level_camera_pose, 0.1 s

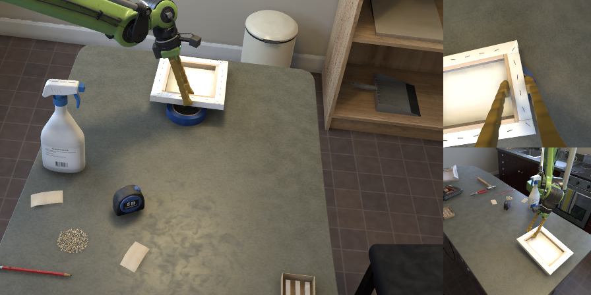R 35 1270 1591, 36 92 -15, -6 -13 -99, 35. Camera 1336, 7 67 74, 99 -10 0
R509817648536592485494487401035

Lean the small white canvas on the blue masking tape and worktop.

R508818648536592486494488401000
